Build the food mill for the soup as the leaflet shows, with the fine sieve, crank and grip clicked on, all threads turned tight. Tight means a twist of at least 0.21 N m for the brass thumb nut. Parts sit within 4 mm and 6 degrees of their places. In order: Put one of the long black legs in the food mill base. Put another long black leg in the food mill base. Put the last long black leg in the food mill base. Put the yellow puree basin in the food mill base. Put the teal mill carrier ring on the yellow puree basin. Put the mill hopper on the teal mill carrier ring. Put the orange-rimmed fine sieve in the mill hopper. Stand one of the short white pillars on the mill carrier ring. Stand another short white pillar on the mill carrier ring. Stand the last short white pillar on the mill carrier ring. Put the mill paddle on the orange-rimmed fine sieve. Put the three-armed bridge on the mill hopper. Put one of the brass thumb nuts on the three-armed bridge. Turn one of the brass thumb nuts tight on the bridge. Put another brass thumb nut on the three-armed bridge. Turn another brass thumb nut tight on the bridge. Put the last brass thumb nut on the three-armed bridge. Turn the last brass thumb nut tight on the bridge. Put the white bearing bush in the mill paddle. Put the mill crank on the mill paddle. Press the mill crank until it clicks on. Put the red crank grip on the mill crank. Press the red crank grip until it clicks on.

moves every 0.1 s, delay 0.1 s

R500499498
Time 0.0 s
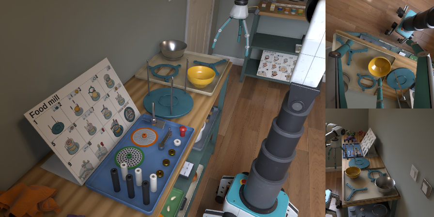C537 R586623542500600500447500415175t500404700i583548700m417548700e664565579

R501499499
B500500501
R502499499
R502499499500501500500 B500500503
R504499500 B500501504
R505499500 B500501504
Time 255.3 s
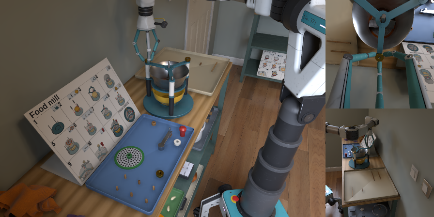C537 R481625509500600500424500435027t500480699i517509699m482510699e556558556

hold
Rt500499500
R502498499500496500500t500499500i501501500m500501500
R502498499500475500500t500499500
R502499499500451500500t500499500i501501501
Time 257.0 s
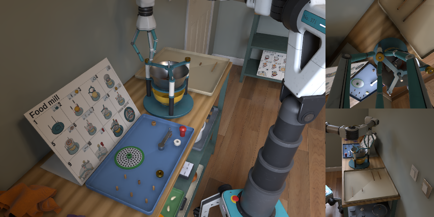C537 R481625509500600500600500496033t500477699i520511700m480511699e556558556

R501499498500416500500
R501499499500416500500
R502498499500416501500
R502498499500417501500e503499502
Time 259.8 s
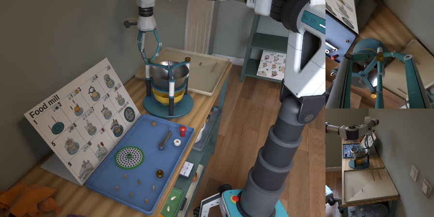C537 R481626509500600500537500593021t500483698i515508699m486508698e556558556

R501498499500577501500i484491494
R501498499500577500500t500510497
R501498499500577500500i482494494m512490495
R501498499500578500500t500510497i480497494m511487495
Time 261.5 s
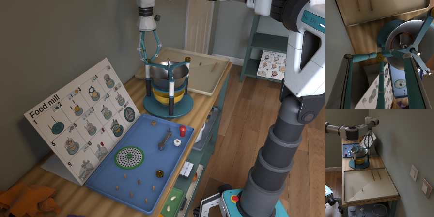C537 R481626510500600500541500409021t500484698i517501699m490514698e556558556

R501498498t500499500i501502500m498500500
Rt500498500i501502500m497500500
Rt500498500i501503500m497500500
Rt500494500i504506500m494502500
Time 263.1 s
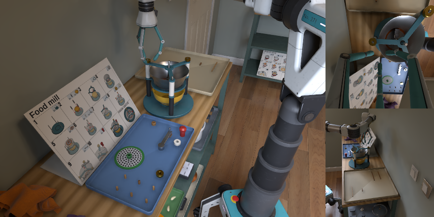C537 R482618494500600500565500424042t500472699i524514700m477514700e550556552

R510523428500460500500
R510524428500460500500
R510524428500459500500
R510524428500459500500e467510462
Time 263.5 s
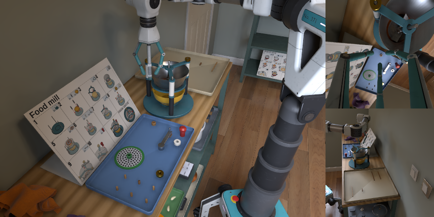C537 R485626472500600501591500459042t500472699i524514700m477514700e540559543

R510524428500459500500
R510523428499460500500
R510523428499460500500
R510524428499460500500
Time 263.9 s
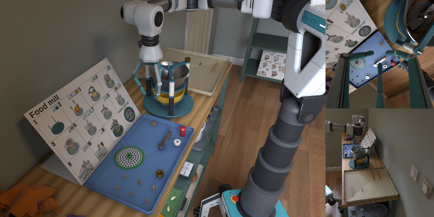C537 R487634450501600501600499502042t500472699i524514700m477514700e529563530

R510524428499460501500
R510524428499460501500
R510524429500459501500
R511524429500459500500
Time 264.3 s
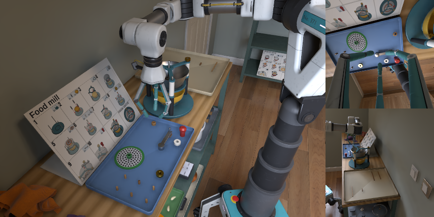C537 R490642428500600500590500544042t500472699i524514700m477514700e520567513

R510524428500459500500
R510524429499460500500
R510524431499461501500
R509525436499464501500
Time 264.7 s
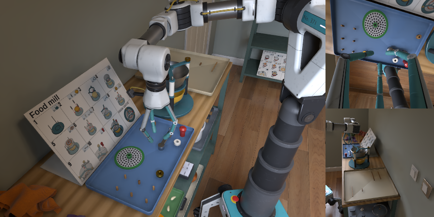C537 R493650406501600501562499578042t500472699i524514700m477514700e514571493

R508528449499471501500
R506530463499479500500
R504528479
R502522490500494501500
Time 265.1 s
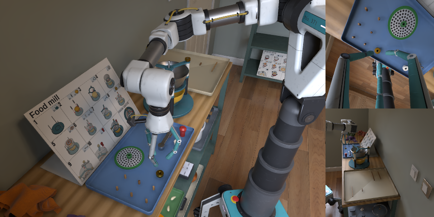C537 R495659390500600501535499594042t500472699i524514700m477514700e513575477

R502514496
hold
hold
R501500499
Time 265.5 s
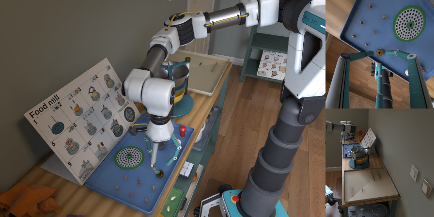C537 R495663388500600501532500595042t500472699i524514700m477514700e514578474

hold
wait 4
R501507499
R501516499
R501524499
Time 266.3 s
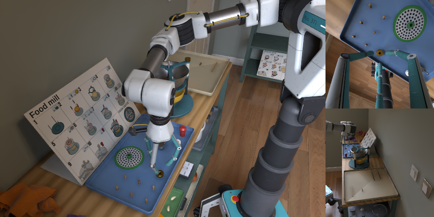C537 R495664388500600500532500595042t500472699i524514700m477514700e514578474

R501527499
R501524500
R501518499
R501511500
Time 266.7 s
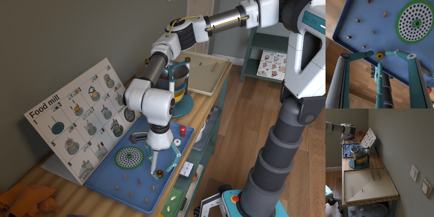C537 R495672388500600500532500595042t500472699i524514700m477514700e515582473

hold
hold
R501500499t500503500i497498500m502498500
Rt500508500i492496500m507495500
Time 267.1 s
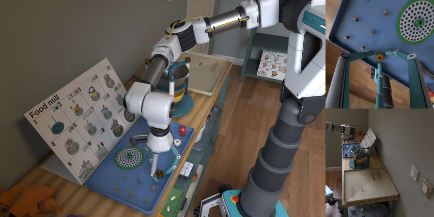C537 R495675389500600500532500595042t500472699i524514700m477514700e516584473

Rt500501500i498499500m502498500
Rt500506499i493496498m508495498
Rt500503500i498498500m502499500
Rt500504500i496498500m504498500
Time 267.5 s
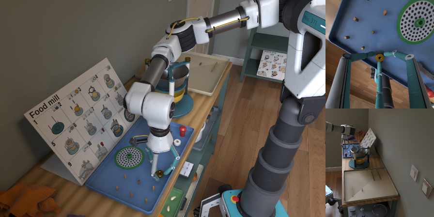C537 R495675388500600500532500595027t500479699i517510699m484509699e516584473

Rt500504501i501501501m499501501
Rt500503499i496498499m504498499
Rt500505498i491495497m509495497
hold
Rt500506498i490494497m510495497
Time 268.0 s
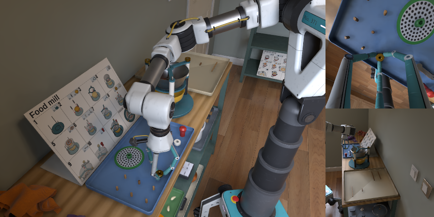C537 R495675388500600500532500595023t500482699i516509699m485508699e516584473

hold
Rm509496497
hold
hold
R501488500
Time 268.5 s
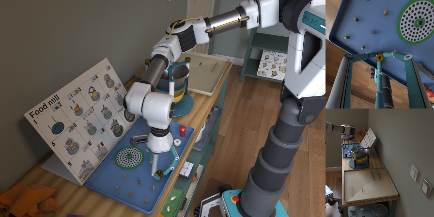C537 R495675388500600500532500595022t500482699i516509699m485508699e516584473

R502477503500497500500
R503464513500487500500
R505456527500475500500
R507454542500461499500
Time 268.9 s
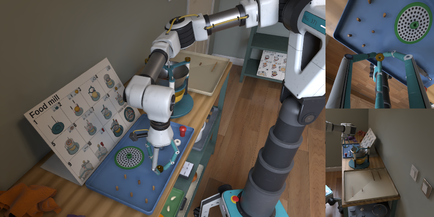C537 R495668390499600500526500597022t500482699i516509699m485508699e515581475

R508455554500451499500
R510457560500444499500
R510458562500441499500
R510458563501440500500
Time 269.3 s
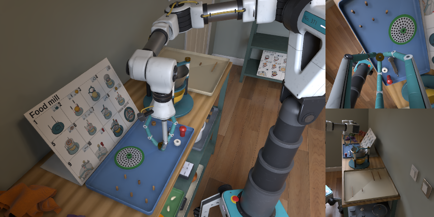C537 R497654407500600499475500597022t500482699i516509699m485508699e514572491

R510458563501440500500
R510459563501440500500
R510459563501440499500i490495497m510497497
R510459563501440499500e528474558
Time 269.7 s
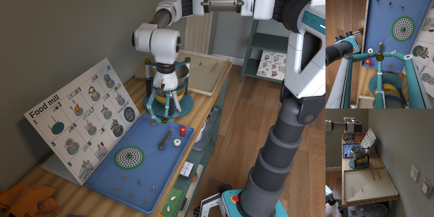C537 R500642427499600499421500562022t500482699i516509699m485508699e519564511

R510459563501440499500
R510459563501440499500
R510459562501441499500
R510460560501442499500
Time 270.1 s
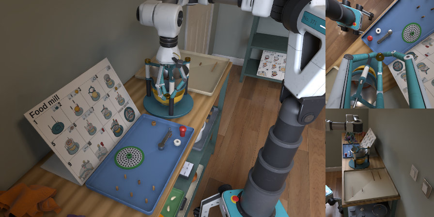C537 R502629447500600500400500502022t500483699i516509700m486509699e528556530

R510462557501445500500
R508466551500451500500
R507472542500458500500
R505484530501470500500
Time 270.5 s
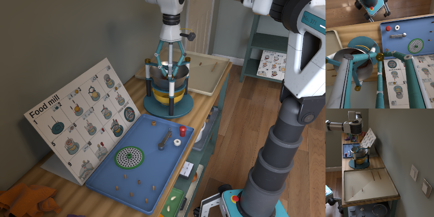C537 R505618465500600499415499447022t500483699i516509700m486509699e540552544

R504496518501481500500
R503502508
hold
hold
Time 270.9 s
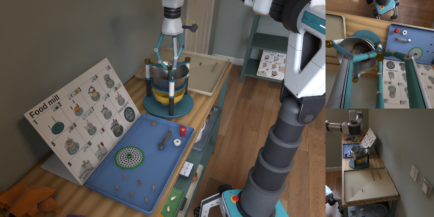C537 R506616471500600500428500430022t500483699i516509700m486509699e546552549

hold
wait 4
R501499499500499500500t500505499i489496496m509496497
hold
hold
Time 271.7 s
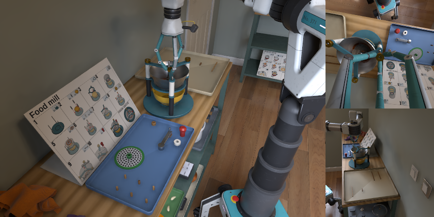C537 R506616472500600500429500430022t500483699i515509699m485509699e546552550

hold
hold
R505504499e505500504
R508510498e506501505
R508514498
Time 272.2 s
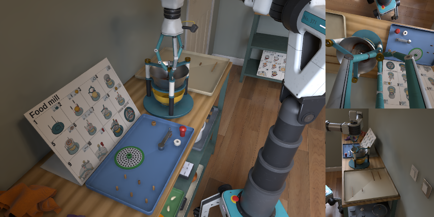C537 R506617472500600500429500429022t500483699i515509699m485509699e546552550

R506514498
R503512499
R502510499
hold
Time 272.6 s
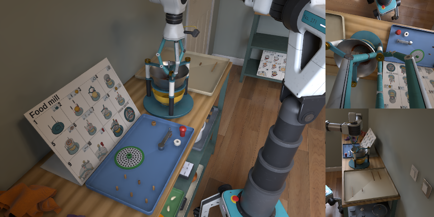C537 R507621471500600500429500429022t500483699i515509699m485509699e547553550

hold
hold
hold
R501502499i488493496m511496497
R501504499500504500500
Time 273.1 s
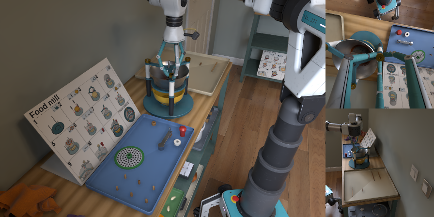C537 R508623471500600500429500429022t500483699i515509699m485509699e547554550

R501504499500525500500t500506499m512496497
R501502499500549500500i488494496m512496496
R502500499500568500500e503499503
R502499499500578500500
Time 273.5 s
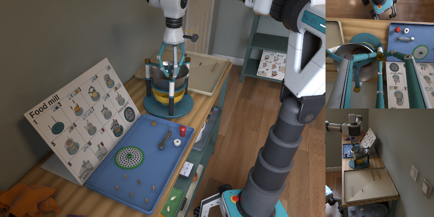C537 R507624472500600500416500445022t500482699i516508699m486509699e547554550

R502499498500582500500
R502499498500583500500i486496496m510495497
R502499498500583500500
R502499498500583500500e502500501
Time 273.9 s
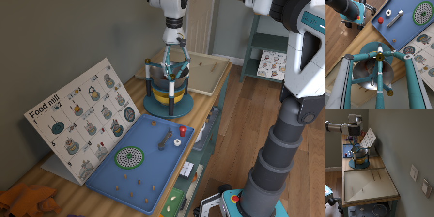C537 R508624471500600500404500527022t500482699i516508699m486509699e547554550

R501499498500583500500
R501499498500583500500
R501500498500583500500e502498502
R501499498500584500500
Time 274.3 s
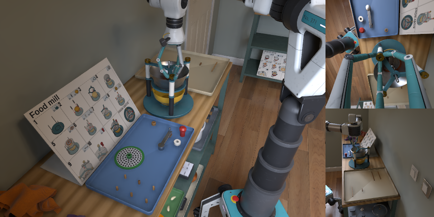C537 R508624471500600500460500592022t500483699i516509699m486509699e547554550

R500499498500584500500
R500499498500584500500
R500499498500583500500m511494496
R500499498500583500500e502500502
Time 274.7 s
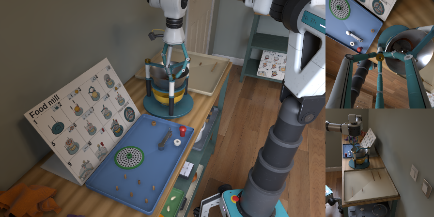C537 R508624471500600500547500588022t500483699i516509699m486509700e547554550

R500499499500583500500
R500499499500583500500
R500499499500583500500e502498502
R500499499500584500500
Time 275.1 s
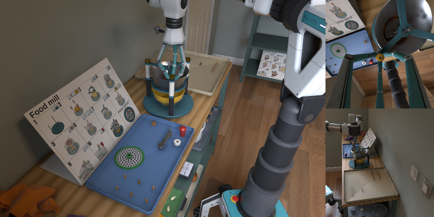C537 R507624471500600500598500519022t500483699i516509699m486509699e547554550

R501499499500584500500
R501499499500584500500
R501499500500583500500e502499502
R501499500500583500500
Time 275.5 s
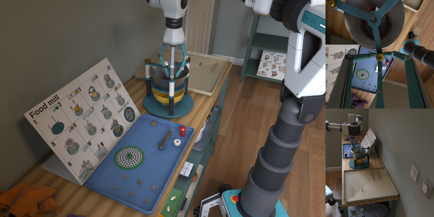C537 R507624471500600500576500435022t500483699i516509699m486509699e547554550

R501499500500583500500
R501499500500579500500
R501499499500559500500
R501499499
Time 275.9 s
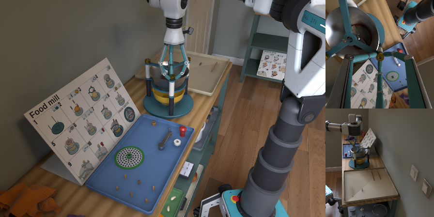C537 R507625471500600500498500400022t500483699i516509699m486509699e547553550

R501499499500515500500
hold
hold
hold
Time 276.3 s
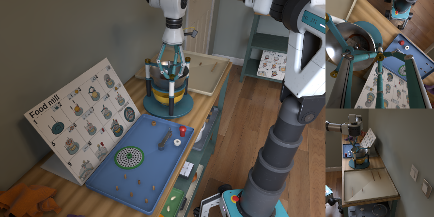C537 R507625471500600500469500405022t500483699i516509699m486509699e547554550

Rt501505499i490497497m507495498
Rt500502499i496499499m503498499
Rt500499500i501500500m500501500
Rt500499500i501501500m499501500
Rt500498500i501501500m498501500
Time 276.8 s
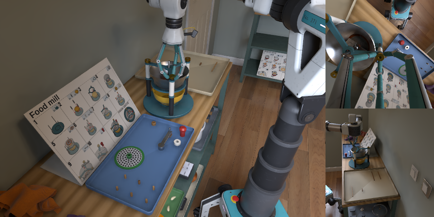C537 R507625472500600500468500405026t500481700i518510700m485510700e547554550

Rt500497500i502501500m498501500
Rt500496500i503502500m497502500
Rm497502500
Ri501501500m497501500
hold
R501499499500496500500
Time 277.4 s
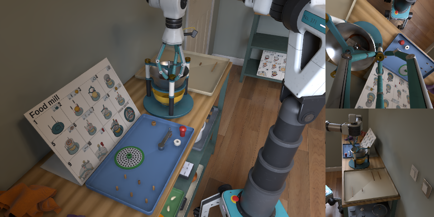C537 R507625471500600500468500405034t500477700i521512700m481512700e547554550

R501499499500476500500e502498502
R501499499500452500500
R502499498500432500500
R502499498500422500500
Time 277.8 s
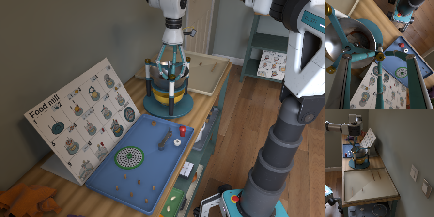C537 R507625472500600500488500401034t500477700i521512700m480512700e547553550

R502499499500418500500e503500503
R501498499500417500500
R501498499500417500500
R501498499500417500500
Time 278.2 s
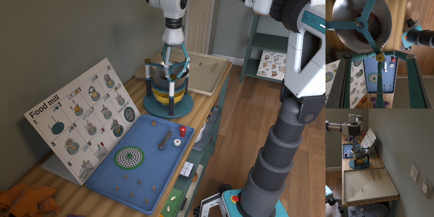C537 R507625471500600500566500425034t500477700i521512700m480512700e547553550

R502499499500417500500e503500503
R502499499500416501500
R502499498500416501500
R501499498500417501500
